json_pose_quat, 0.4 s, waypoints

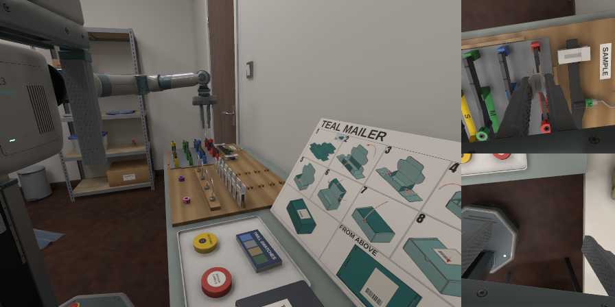R 456 -391 277, 0 0 -100, 0 -100 0, 128. L 539 644 147, 0 -1 -100, 97 25 0, 19. Base. Camera 612 -589 352, 5 96 -29, 100 -6 -3
{"right": {"position": [0.456, -0.391, 0.277], "rotation": [0.001, -1.000, 0.000, 0.001], "gripper": 0.128}, "left": {"position": [0.539, 0.644, 0.147], "rotation": [0.003, 0.614, 0.789, -0.002], "gripper": 0.019}, "base": [0.000, 0.000, 0.000]}

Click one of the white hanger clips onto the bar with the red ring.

{"right": {"position": [0.456, -0.392, 0.277]}, "left": {"position": [0.538, 0.651, 0.137], "rotation": [0.001, 0.614, 0.789, 0.001], "gripper": 0.000}}
